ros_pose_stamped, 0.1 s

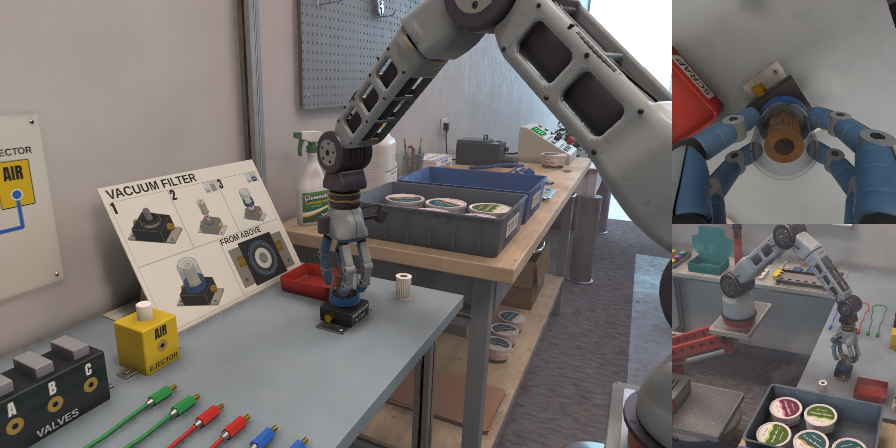R 836 -213 80, 0 0 -100, -84 54 0, 43, tips 20 -29 146, 18 30 147, -18 30 147, -18 -30 147. Camera 387 584 451, 49 -83 -27, -86 -50 -1
pose: {position: {x: 0.8364, y: -0.2130, z: 0.0796}, orientation: {x: -0.481, y: 0.877, z: 0.001, w: 0.001}}
gripper: {position: 0.0434}
thumb: {thumb_x: 0.0197, thumb_y: -0.0292, thumb_z: 0.1458}
index: {index_x: 0.0184, index_y: 0.0302, index_z: 0.1466}
middle: {middle_x: -0.0184, middle_y: 0.0302, middle_z: 0.1466}
ring: {ring_x: -0.0184, ring_y: -0.0299, ring_z: 0.1468}

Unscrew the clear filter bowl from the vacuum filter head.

pose: {position: {x: 0.8353, y: -0.2130, z: 0.0806}, orientation: {x: -0.454, y: 0.891, z: 0.001, w: 0.001}}
gripper: {position: 0.0436}
thumb: {thumb_x: 0.0197, thumb_y: -0.0302, thumb_z: 0.1448}
index: {index_x: 0.0184, index_y: 0.0311, index_z: 0.1456}
middle: {middle_x: -0.0184, middle_y: 0.0312, middle_z: 0.1456}
ring: {ring_x: -0.0184, ring_y: -0.0308, ring_z: 0.1458}
